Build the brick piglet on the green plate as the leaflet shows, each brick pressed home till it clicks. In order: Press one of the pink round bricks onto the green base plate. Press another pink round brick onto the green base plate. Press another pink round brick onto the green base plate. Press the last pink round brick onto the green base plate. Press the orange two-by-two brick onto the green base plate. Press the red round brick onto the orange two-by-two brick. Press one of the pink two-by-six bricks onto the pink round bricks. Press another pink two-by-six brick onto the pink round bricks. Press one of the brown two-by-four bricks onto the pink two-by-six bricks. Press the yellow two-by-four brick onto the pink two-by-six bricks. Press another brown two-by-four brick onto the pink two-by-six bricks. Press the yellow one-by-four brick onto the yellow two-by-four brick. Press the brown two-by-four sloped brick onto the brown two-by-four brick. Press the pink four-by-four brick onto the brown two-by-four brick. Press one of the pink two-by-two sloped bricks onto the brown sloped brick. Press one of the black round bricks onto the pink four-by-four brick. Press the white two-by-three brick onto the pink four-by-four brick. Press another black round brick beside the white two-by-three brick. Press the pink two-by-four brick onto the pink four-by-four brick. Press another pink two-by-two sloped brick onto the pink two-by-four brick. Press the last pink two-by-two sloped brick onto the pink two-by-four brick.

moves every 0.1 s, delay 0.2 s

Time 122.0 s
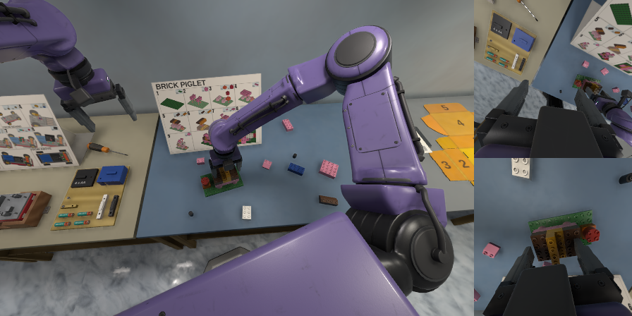C557 R491654335500600500405500468082e554544330 L418589337500600500592500539094e430511257

R500485500
R500475500e511489496
R500466500
R500468500
R500477500
hold
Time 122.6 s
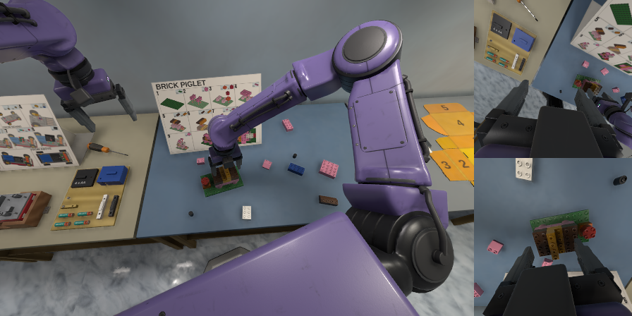C557 R491647335500600500405500468082e557540328 L418589337500600500592500539094e430511257

hold
hold
hold
hold
Re508511504
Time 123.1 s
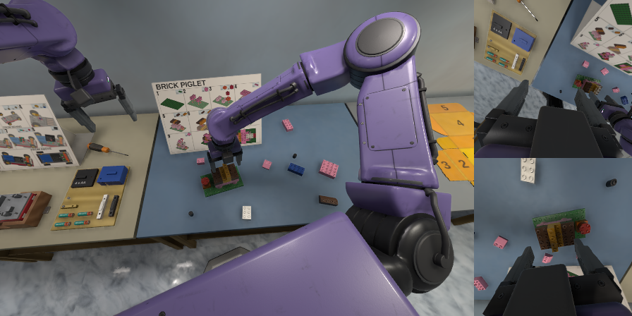C557 R491642335500600500405500468082e558539328 L418589337500600500592500539094e430512257

Re515523508
Re522534511
Re523539511
Re518533508
hold
hold
